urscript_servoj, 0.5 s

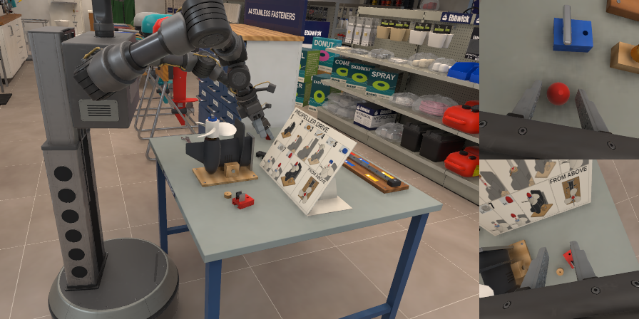R joints 124 30 -125 117 -57 -6 -12, 567 -220 270, 42 4 -91, 9 -100 0, 34. L joints 82 28 -122 51 -31 -9 -45, 763 401 24, 56 13 -82, 23 -97 0, 52. Torso joints 691. Base. Camera 299 -1325 676, 16 90 -41, 99 -15 6
servoj([2.1668, 0.5206, -2.1814, 2.0358, -0.9961, -0.0979, -0.2134]) # right
rq_move(177) # right
servoj([1.4229, 0.4861, -2.1328, 0.8874, -0.5464, -0.1598, -0.7900]) # left
rq_move(134) # left
set_torso([0.691])
set_base([0.000, 0.000, 0.0000])

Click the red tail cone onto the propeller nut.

servoj([1.4070, 0.4764, -2.1332, 0.8613, -0.5361, -0.1508, -0.7951]) # left
rq_move(227) # left
set_base([0.000, 0.000, -0.0006])
